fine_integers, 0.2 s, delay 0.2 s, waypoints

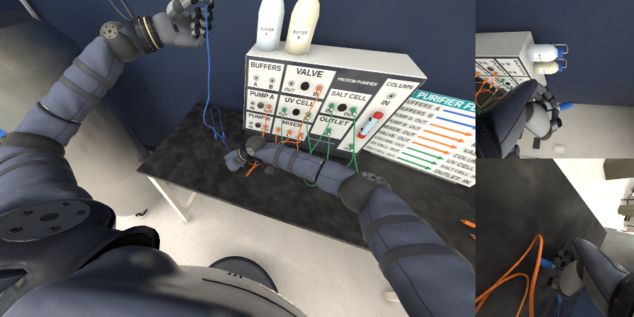R 543 193 26, 68 25 -69, -69 55 -47, 0, tips 17 35 107, 19 55 109, 6 43 74, -10 41 66, -21 39 60. L 539 250 566, 5 -87 50, -91 17 38, 0, tips 18 -36 107, 20 -51 108, 6 -44 64, -10 -42 57, -22 -41 52. Base. Head 21 52. Camera 121 27 616, 58 22 -78, 36 -93 0
54334,19275,2599,-11929,20189,-1845,0,1722,3481,10652,1905,5478,10851,602,4304,7380,-974,4050,6608,-2132,3912,5980,53938,24998,56574,9568,-5608,10580,0,1781,-3588,10651,1957,-5150,10802,618,-4444,6419,-998,-4213,5709,-2165,-4097,5212,0,0,0,3651,8989

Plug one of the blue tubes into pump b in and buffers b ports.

54344,19299,3392,-11929,20190,-1845,0,1814,4100,10293,1976,4681,10443,605,4303,7078,-974,4050,6308,-2132,3912,5680,53954,24974,56574,9617,-5778,10570,26,1796,-4035,10427,2018,-4729,10568,619,-4444,6431,-1011,-4215,5697,-2181,-4174,5177,35,0,11,3651,8989
